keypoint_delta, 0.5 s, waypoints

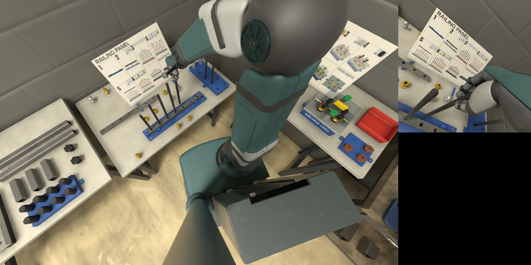R -112 543 493, 0 100 0, -51 0 86, 3, tips 15 37 124, 24 55 125, 7 55 126. Base. Camera 814, 0 93 36, 100 0 0

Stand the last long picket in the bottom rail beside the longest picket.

R498500497498500504502500496t500511496i499495498m499492496 B500500500
